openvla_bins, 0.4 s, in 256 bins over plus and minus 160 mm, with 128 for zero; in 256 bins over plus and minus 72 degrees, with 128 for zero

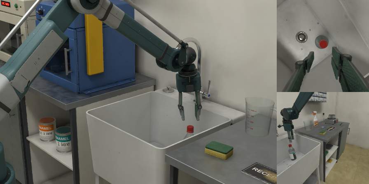R 250 109 2092, 9 91 40, 99 -10 1, 56. Camera 1128, 0 -94 -34

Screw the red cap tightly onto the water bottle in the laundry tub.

114 108 69 142 138 113 140
